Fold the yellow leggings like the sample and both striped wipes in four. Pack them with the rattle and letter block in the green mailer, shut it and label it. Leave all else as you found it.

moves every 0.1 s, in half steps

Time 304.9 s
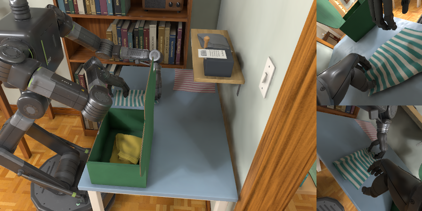C539 R449703522501600500596499529050t515515625i521579625m504579625r488580622l472582609e443655436 L493716536501600499508501600041t515482624i521426625m504426625r487432622l472429610e425667581

R506530503502510499500e493510511
R507530505500510500500
R507530505500510500500
R507530505501510497500
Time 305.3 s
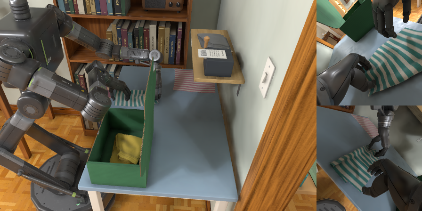C539 R451710523501600500598499522050t515515625i521579625m504579625r488580622l472582609e441657439 L493716536501600499508501600041t515482624i521426625m504426625r487432622l472429610e425667581

R506528503501510497500
R506526503501510497500
R503514501500506500500
hold
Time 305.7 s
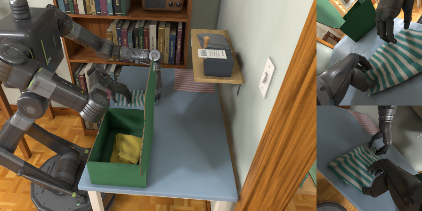C539 R452714524502600500599498517050t515515625i521579625m504579625r488580622l472582609e439660441 L493716536501600499508501600041t515482624i521426625m504426625r487432622l472429610e425667581

R499498498
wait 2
R499500498
R499502498
R499504498
